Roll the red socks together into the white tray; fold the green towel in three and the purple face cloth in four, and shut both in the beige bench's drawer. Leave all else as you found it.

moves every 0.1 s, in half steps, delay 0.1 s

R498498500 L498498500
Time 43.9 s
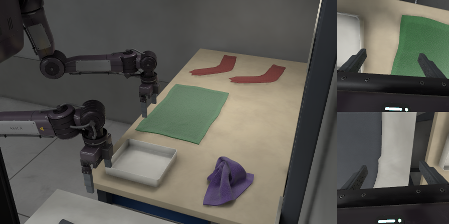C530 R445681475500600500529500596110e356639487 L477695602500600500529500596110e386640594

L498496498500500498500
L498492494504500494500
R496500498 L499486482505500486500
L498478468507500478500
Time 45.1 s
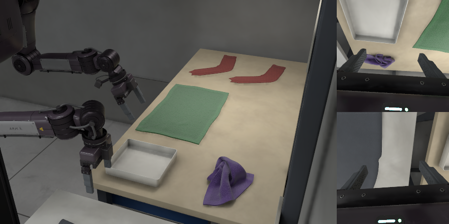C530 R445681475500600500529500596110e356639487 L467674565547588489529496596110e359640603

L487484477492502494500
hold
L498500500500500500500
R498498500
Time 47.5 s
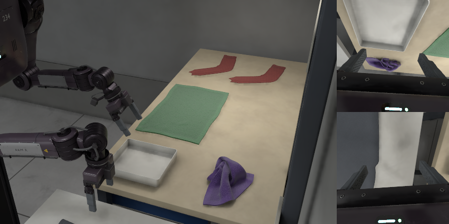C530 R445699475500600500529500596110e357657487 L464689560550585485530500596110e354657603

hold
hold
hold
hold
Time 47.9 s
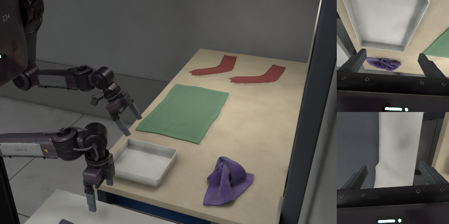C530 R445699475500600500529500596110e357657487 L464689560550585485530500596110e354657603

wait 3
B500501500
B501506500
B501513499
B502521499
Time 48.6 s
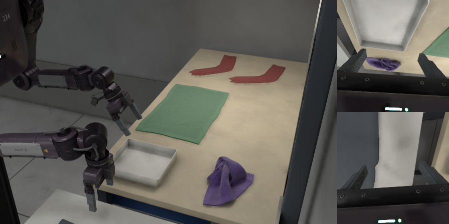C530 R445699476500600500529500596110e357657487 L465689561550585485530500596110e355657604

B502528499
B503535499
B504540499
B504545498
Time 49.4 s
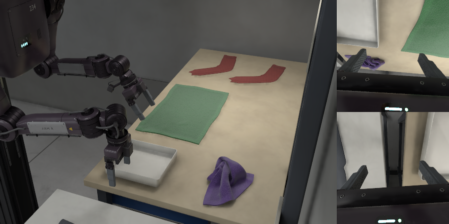C530 R457699506500600500530500595110e369657518 L478689590550585484531500595110e368657635

B505562497
B506563497
B506564498
B505562498
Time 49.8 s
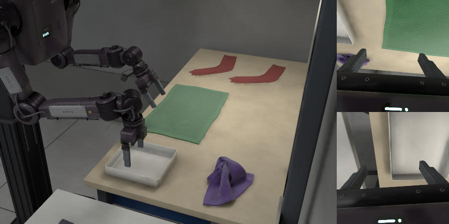C530 R468699531500600500531500595110e379657543 L488689615549585484531500595110e379657660

B505560498
B506558497
B506555498
B505551498
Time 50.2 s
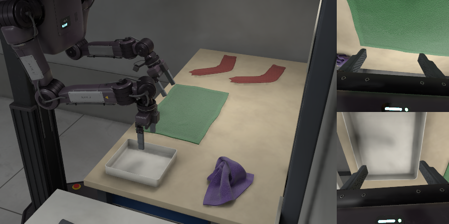C530 R478699555500600500532500595110e390657568 L499689639549585483532500595110e390657685

B504547498
B503541498
B503535499
B503529499
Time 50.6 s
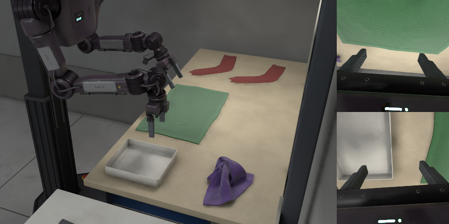C530 R486699574500600500532500595110e398657587 L508690658549585483533500595110e399657704

B502522499
B501515499
B501508500
B500504500
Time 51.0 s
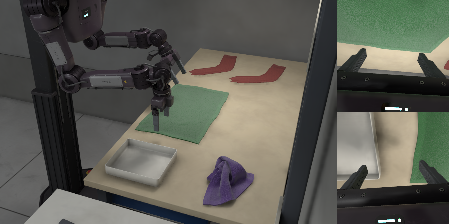C530 R490699583500600500533500595110e402657597 L512690667549585483533500594110e404657714

B501505500
B502510499
B504517498
B505523497
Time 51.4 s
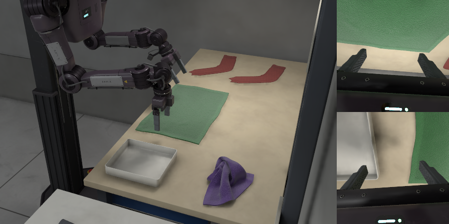C530 R491699584500600500533500595110e403657599 L513689668549585483533500594110e405657716

B506529497
B506533497
B507538496
B508542495
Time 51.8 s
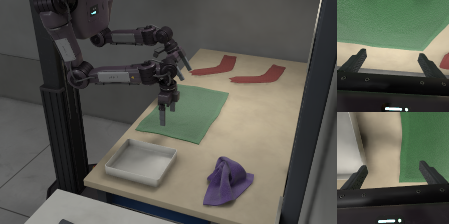C530 R497699594500600500533500594110e409657610 L520689678549585483534500594110e412657726

B509546494
B510550494
B511554494
B512557494
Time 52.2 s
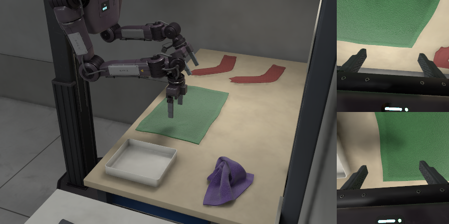C530 R506699610500600500535500594110e418657627 L530689694549585482535500594110e423657744

B512560494
B512562494
B513563493
B513564493
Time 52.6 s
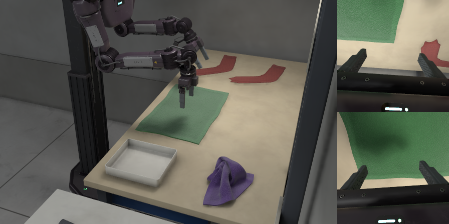C530 R519699631500600500537500593110e432657649 L545689714548585481537500593110e439657766

B513565493
B513564493
B514564492
B513563493
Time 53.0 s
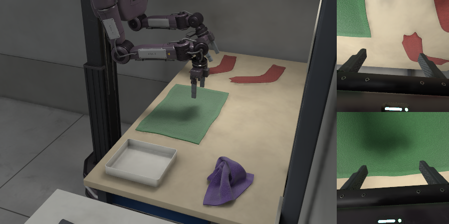C530 R533699653500600500539500592110e446657673 L561689736548585480539500592110e456657790

B513562493
B512560494
B512558494
B511555494
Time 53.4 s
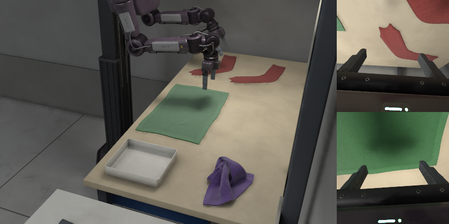C530 R547699674500600500541500591110e461657696 L577689756547585479541500591110e473657812

B510551494
B509547495
B509543495
B508539495
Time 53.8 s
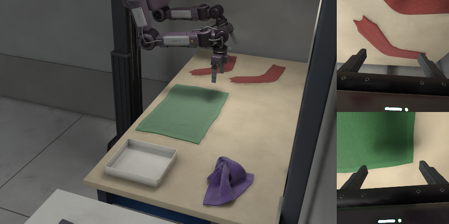C530 R560699692500600500542500591110e474657715 L591690773547585478543500590110e488657831

B507534496
B505529497
B504524498
B504518498
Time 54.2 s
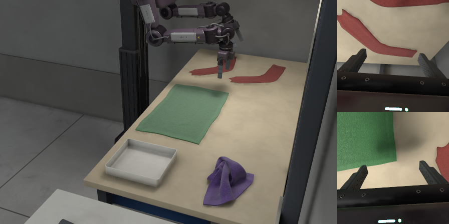C530 R568699703500600500544500590110e482657727 L600690784547585477544500590110e498657843

B503512498
B501507499
hold
hold
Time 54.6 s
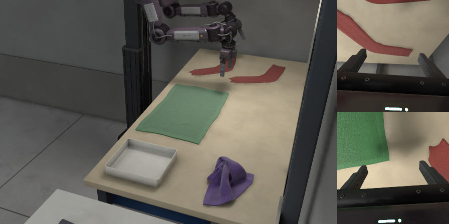C530 R571699707500600500544500590110e485657732 L604690788546585477544500590110e502657848

hold
hold
hold
R504504513499500494484 L519508502504500500484
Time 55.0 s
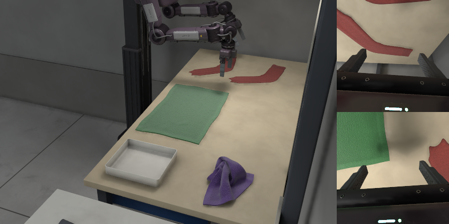C530 R571699707500600500544500590110e485657732 L603689788547585477544500590110e502657848

R508508525497502486472 L536514500509500500472
R509510527496502479500 L538514501510502502500
R509508522495502476460 L536512500506502504460
R507508523493502472471 L533512499505500506460
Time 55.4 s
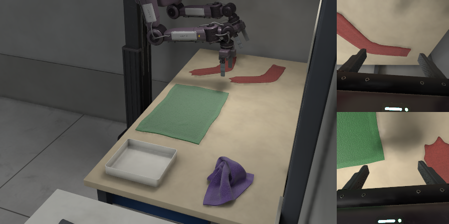C530 R573701711509600498545497589097e481658733 L610692788546587481545496589109e509658847

R508508525492500470461 L538514499507500505460
R512510532492502470500 L549520500508502507464
R516514541497504475483 L561524501509502509472
R520518548504514485500 L573528499509502509500
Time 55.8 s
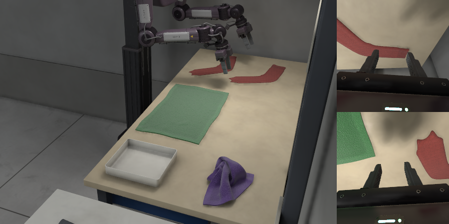C530 R575703717530595492545493589044e469659728 L619696788541590485546493589051e519659841

R522520554509524496500 L583532501507502510500
R523518556509530500500 L586534502506502513500
R523516556504530500500 L581532502504502512500
R520514548494526501500 L568526502496502504500
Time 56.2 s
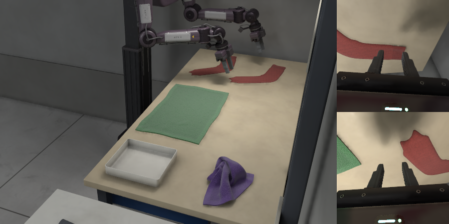C530 R580707729534594491558486580037e471658724 L637703788533594490548492588037e537656831

R513512540481522503500 L556520501487502497500
R510512533476520501500 L549518500484502495500
R511512530475518499500 L545518500485502492500
R509508527481514498500 L538514501487502487500
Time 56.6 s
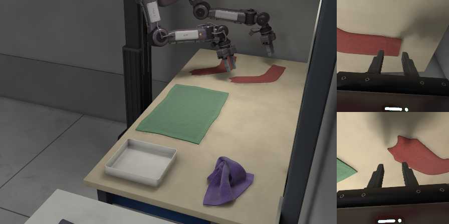C530 R584710738531592475572495569037e485655716 L652709789532593483549499587037e547651825

R506504521487512497500 L530510501488500481500
R501504515494508496500 L521506501491498482500
R501502511498504496500 L513504500495500485500
R498502505499502498500
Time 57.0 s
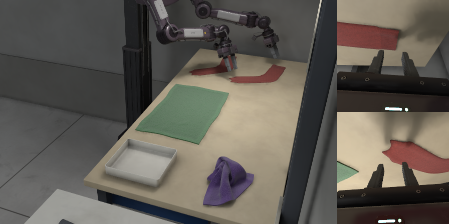C530 R587712743529588462578501562037e495651716 L659712789542587475550501587037e549651825

L500500500
hold
hold
hold
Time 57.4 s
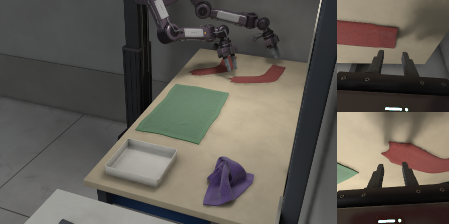C530 R587713743530587461579501561037e496651717 L660713789545586474550500587037e549651825

hold
R496496500 L495496498
L492496497
R495498498
L497496499
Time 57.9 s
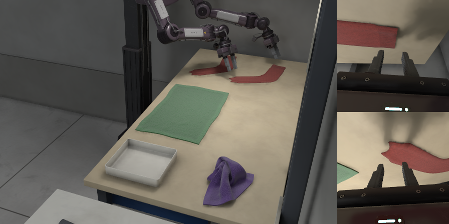C530 R586712744530587461579501562037e496651717 L660713789545586474550500587037e548651825

hold
hold
R503512496 L504512496499500498500
R506528495499502498500 L512526492498500496500
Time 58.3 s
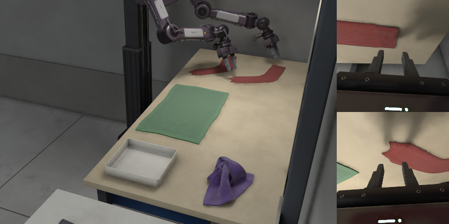C530 R586712743530587461579501562037e496651716 L660712789545586474550500587037e548651825

R508536494 L512534492
R506536495499502498500 L511534495499502498500
R503534496499502498500 L504532496498502496500
R499530498 L501528497
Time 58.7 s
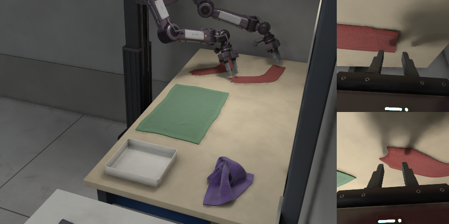C530 R588720742530587460580500560037e497651720 L663720787546585473550500586037e553648825

R496524497499500498500 L497524499
R497518499 L498516501
L496508500
R497502499 L496502500
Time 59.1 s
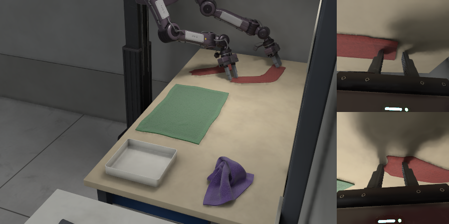C530 R589726742530586459580500560037e497652723 L664726787547584472551500586037e556647824

R496502497500500500462 L496502500500500500462
hold
hold
hold
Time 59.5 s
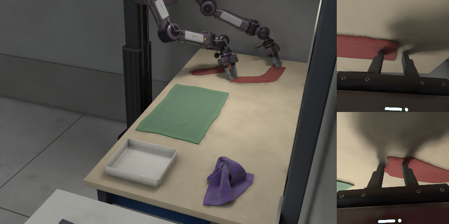C530 R589726742531586460580499560037e497652723 L664726787547584472551500586036e556647824

hold
hold
hold
R496502497
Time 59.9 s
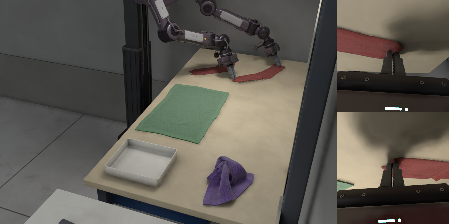C530 R589726742531586460580499560002e497652723 L664726787547584472551500586003e556647824

R496500497 L496500500501500502500
R496494497 L496492500504500507500
R499486498503500501500 L493484499506500513500
R500476500508500498500 L490472498510500515500
R497470504514500497500 L486464498513500518500
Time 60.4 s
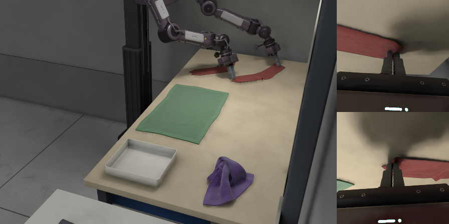C530 R589725742530587460580499560002e497652722 L663725787543587474551501586003e557646824

R496466504521498496500 L481460498517500521500
R496462504526498494500 L478458500520500523500
R494458505527498491500 L477454503520500523500
R491454504525498492500 L472452507520500522500
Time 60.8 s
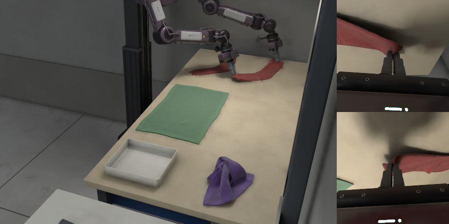C530 R589717743533591474579488560002e489655721 L660717787529595485551499586003e560644822

R486448507521498492500 L467448510512500510500
R481442512514498493500 L460444513502500495500
R472440516512500492500 L449442519496502482500
R467440519513500491500 L444442523494502474500
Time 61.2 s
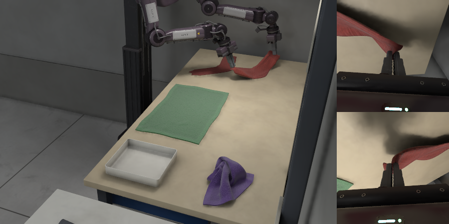C530 R586706745539592489577474558002e478658724 L654706789522597493551495586003e556647823

R462444519513498491500 L444446526496502473500
R460450518511498490500 L444452528497502477500
R460458518510498493500 L449458528498502483500
R463466516509498496500 L457466526498502487500
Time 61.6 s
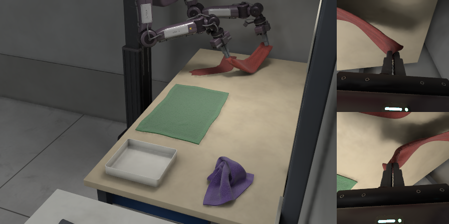C530 R578694749545589498574464556002e468659725 L642694794539591489551489586002e536656832

R478480511505500497500 L474480515
R493492504 L491494504501500497500
hold
R500500500
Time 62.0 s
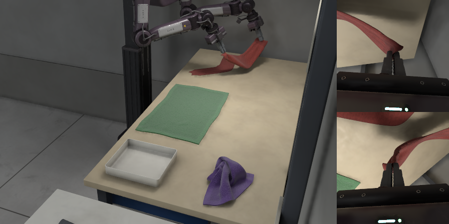C530 R573689751547588502573460555002e463659726 L636689798544589488551486585002e529658836

hold
L496496500
hold
hold
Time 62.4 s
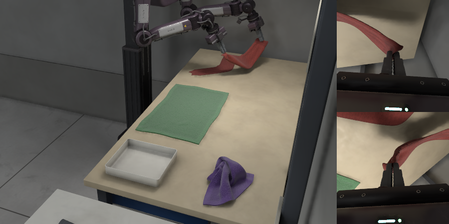C530 R574689751547588502573460555002e463659726 L636689798544589488550486585002e529658836

R497498499502500499500
hold
hold
hold
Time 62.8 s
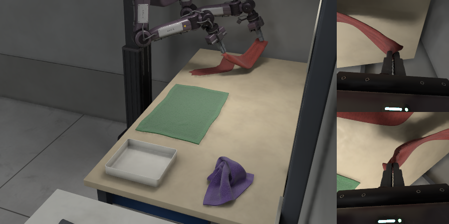C530 R574689751547588503573459555002e462659727 L636689798544589488550486585002e529658836

R477516494499496503500 L475514508499496503500
R456532488499492507500 L452530515500494504500
R443538488498492510500 L438538519501492506500
R437540491496494511500 L434538524501492506500
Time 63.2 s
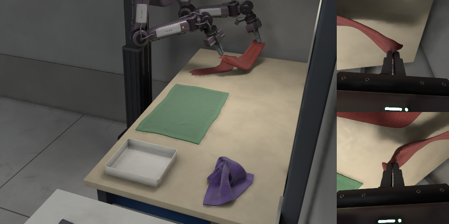C530 R569693750544590504573462557002e457659729 L631693799543590489549487586002e524659838

R434546497497492513500 L431544532502490508500
R432548507497486513500 L428548536504488509500
R432546525497484513500e462490492 L433544544504486509500
R436542543499484512500e476492483 L435540553504484512500
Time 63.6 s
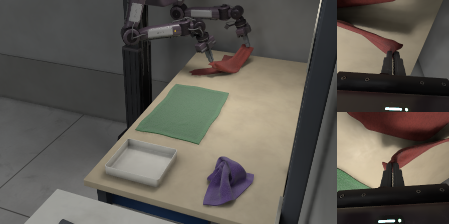C530 R555703750536593504571470563002e447657729 L616703806538592494542489590002e512659845

R444542550496484515500e496496473 L440542554504484516500
R452542548492484515500 L447544551504486521500
R462540541487486515500 L458544545502488526500
R469538533483490515500 L469538536499490530500
